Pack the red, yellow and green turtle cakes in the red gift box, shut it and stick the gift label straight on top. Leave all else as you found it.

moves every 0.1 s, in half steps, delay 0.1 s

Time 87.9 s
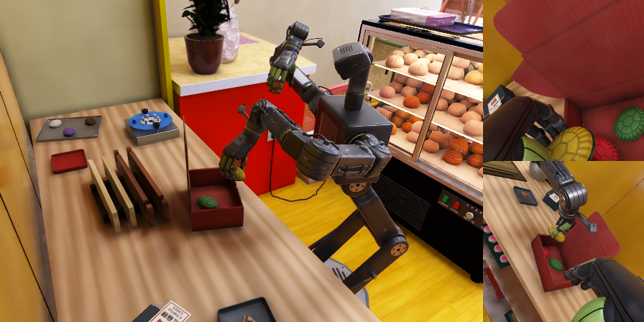C532 R544615572496600494446493416096t515488623i521606624m504606625r487607622l472604602e549615659 L498659489499600501581500558048t515484624i520421626m504421625r488426622l472424609e550613438

Lt501495500 B492533509
B495524507
B497514504
hold
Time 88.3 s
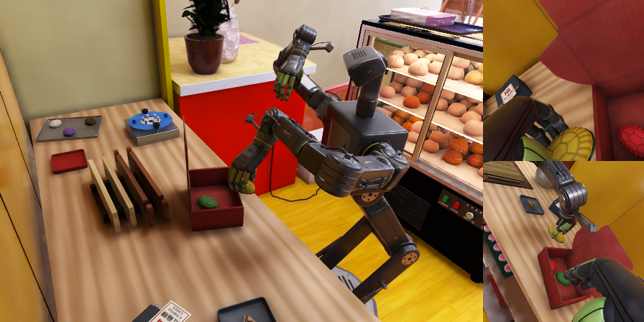C532 R549614558496600494448493415096t515488623i521606624m504606625r487607622l472604602e551615643 L504659474499600501580500561048t515484624i520421626m504421625r488426622l472424609e559613422

hold
hold
hold
hold
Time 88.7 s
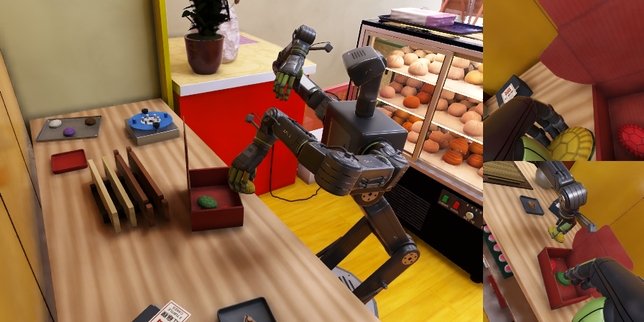C532 R548615559497600494448493415096t515488623i521606624m504606625r487607622l472604602e552615642 L504659475500600500580500561048t515484624i520421626m504421625r488426622l472424609e560613421

L503498497
L497502514
L487510536500498500500
L474516563500494500500
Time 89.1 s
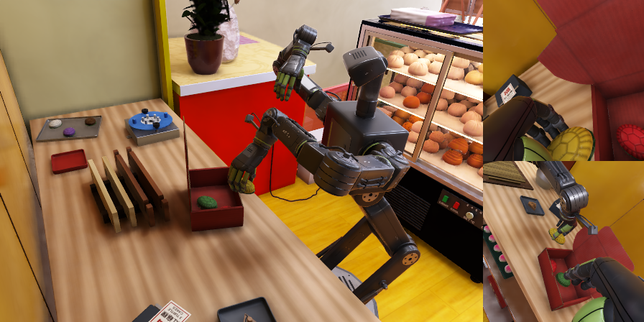C532 R549615558496600494448493415096t515488623i521606624m504606625r487607622l472604602e552615642 L503659476499600501579500561048t515484624i520421626m504421625r488426622l472424609e559613422

L465522582500494500500
L462526592500494500500e444504591
L461526595500492502500e448508600
L463524596501492502500e456512600
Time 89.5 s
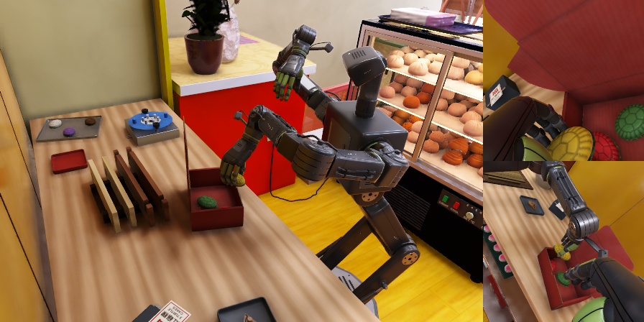C532 R548615559496600494448493415096t515488623i521606624m504606625r487607622l472604602e552615642 L495665495500600500576500565048t515484624i520421626m504421625r488426622l472424609e548614438

L464526594502492500500e464518602
L463526590502494500500e469522604
L465528582500494502500e477526599
L475526560500494502500
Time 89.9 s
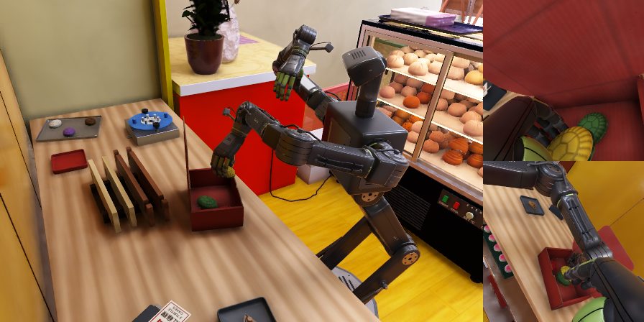C532 R549615559496600494448493415096t515488623i521606624m504606625r487607622l472604602e551614641 L486671515500600501573499569048t515484624i520421626m504421625r488426622l472424609e539618460

L487526534501494502500
L498516510e494524517
hold
hold
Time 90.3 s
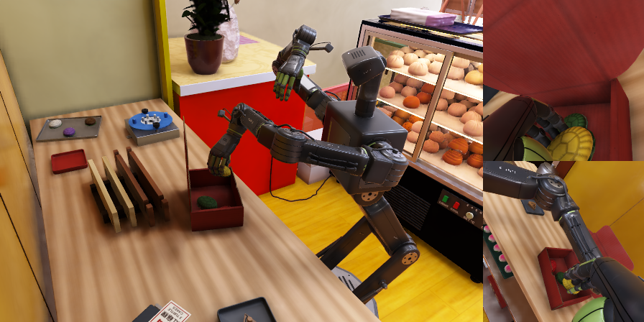C532 R549615559496600494448493415096t515488623i521606624m504606625r487607622l472604602e551614641 L483676522499600501570500571048t515484624i520421626m504421625r488426622l472424609e537623471

L502496499
L502500500
L500514500500502500500
L500530498500504500500e494528499
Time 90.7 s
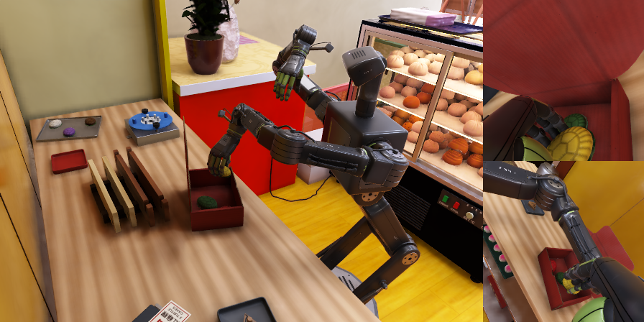C532 R549615559496600494448493415096t515488623i521606624m504606625r487607622l472604602e551614641 L483676522499600501570500571048t515484624i520421626m504421625r488426622l472424609e537623471

L501542496500504500500e493542494
L501550496e495542497
L502552499e496546499
L502552500e495554505
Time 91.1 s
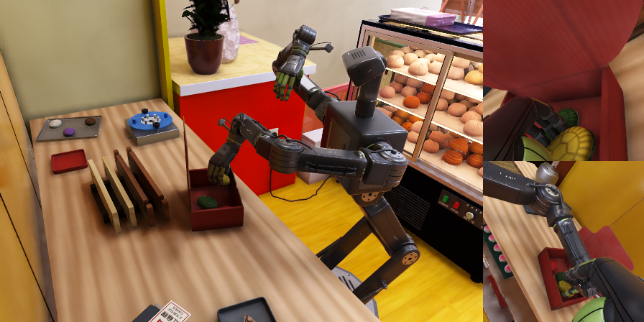C532 R549615559496600494448493415096t515488623i521606624m504606625r487607622l472604602e551614641 L483687522499600501572500570048t515484624i520421626m504421625r488426622l472424609e536631470

L502548500
L502540499
L503532497
L502520499t501496500i501503500e500524502
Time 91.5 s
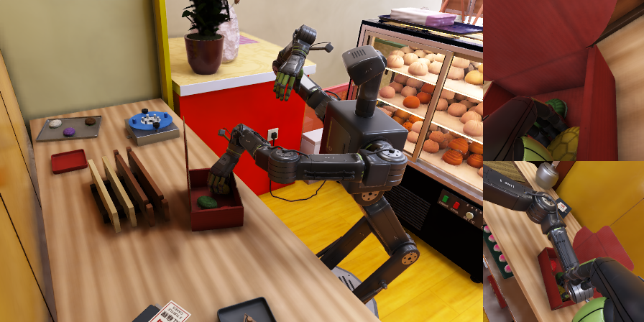C532 R549615559496600494448493415096t515488623i521606624m504606625r487607622l472604602e552614642 L483697522499600501572500570048t515484624i520421626m504421625r488426622l472424609e535640470

Re500504500 L502510499t500499500i500501500m500501500
Lt500501500i500499500m500499500r500499500l500499500
Lt500503500i499497500m500496500r500496500l500496500
Lt500505500i500495500m500494500r500494500l500494500
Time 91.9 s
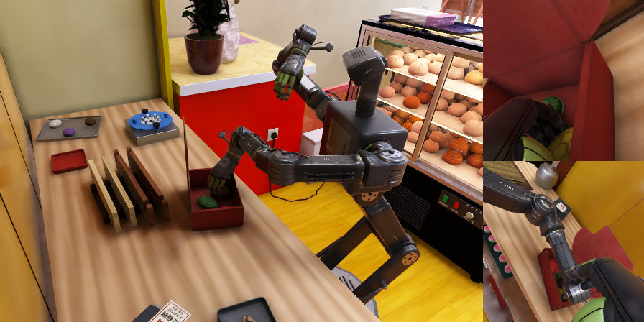C532 R549615559496600494448493415096t515488623i521606624m504606625r487607622l472604602e551614641 L483699522499600501572500570050t515486624i521420626m504421625r488426622l472424609e535642470

Lt500507500i500493500m500494500r500488500l501491500
Lt500505500i500496500
Li500499500
Ll500498500
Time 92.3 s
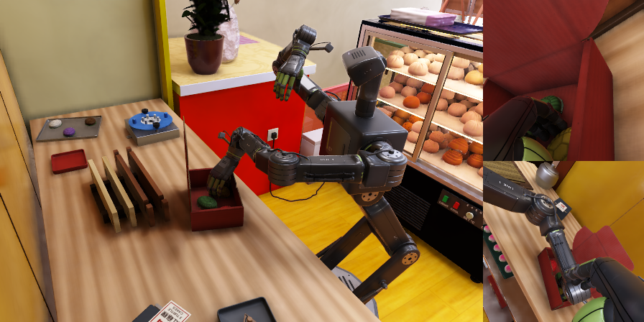C532 R549615559496600494448493415096t515488623i521606624m504606625r487607622l472604602e551614641 L483699522499600501572500570063t515492624i520414626m504414625r488414622l473414609e535642470

hold
Ll499498500
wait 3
L503498497
hold
L503498497
L503498497
hold
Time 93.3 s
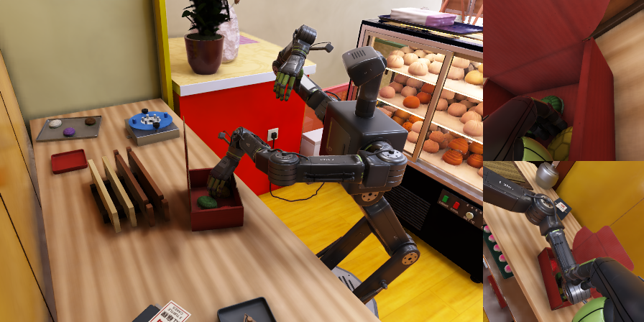C532 R549615559496600494448493415096t515488623i521606624m504606625r487607622l472604602e551614641 L483699522499600501572500570063t515492624i520414626m504414625r488413622l472411609e535642470

hold
R486502497498502501500t500505501i500495501m500494500r500494500l500496502 L502478499
R467508494496506501500t500512501i500488501m500488500r500488500l500491505 L503456497500502502500t500494500i501504500m500505500r500504500l500505500
R442514491491510502500i500486501m500488500r500488500 L504428493497506505500
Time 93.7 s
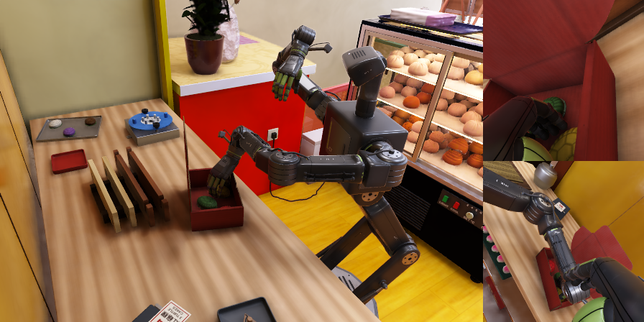C532 R546615558496600493447492415096t515491624i521602625m504603625r488603622l472602604e551615642 L483696522499600501572500569063t515492624i520414626m504414625r488413622l472412609e535641470

R422518490489514503500t500513500i500488500m500488500r500488500l501494503 L508412484496510509500i500504500m500505500r500505500l500505500
R410522489488516505500t500512500i500489500m500488500r500488500l501491503 L513416458492516515500t500501500i500500499m500501500r500505500l500503500
R406524488488518505500t500513500i500489500m500488500r500488500l501490502 L518436428491522520500t500496500i500502500m500501500
R405522490486520507500t500502500i500500499m500499500r500494500 L520456406492526525500t500498500i500503500m500502500
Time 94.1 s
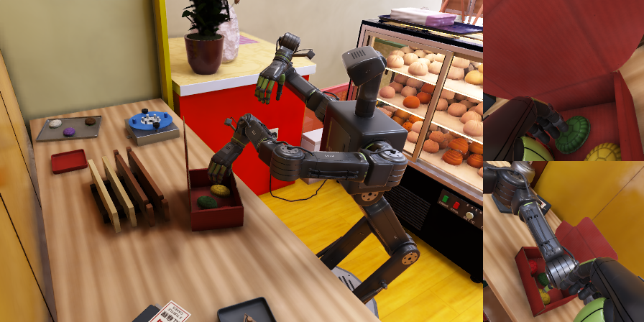C532 R528620557493599485439484422064t515507624i521585626m504587625r488587622l473591608e550621643 L484680515490599496578510562054t515488624i521418625m504419625r488420622l472418609e536632463

R405522490486520507500t500513499i500495499m500498499r500495500l500493500e500524506 L521472394492524523500t500496500i500503500
R404522494487520509500t500503500i500496500m500495500r500497500e499520504 L521482392495522521500t500501500i500501500m500501500
R403524498487520509500t500504500m500495500r500497500e496520501 L519484393495520519500t499500500i500501500m500501500e561492383
R403524500485522509500m500496500 L515484392496516517500t500501500e572492388
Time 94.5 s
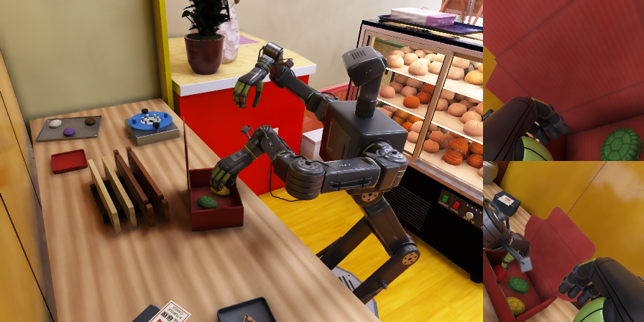C532 R506625555486596478429474434049t515516624i521579625m504581625r488580622l473582609e549626643 L487674493472596495584527546049t515485624i521421625m504421625r488421622l472419609e544628437

R403524500485522509500t501515498i500493499 L511480393496514517500t500499500
R403526498487522511500t500499500i500499500 L504472394496512516500
R404526496489520512500t500497500i500501500 L498466394497510512500
R406526495490518514500 L486458400497510512500e582498436
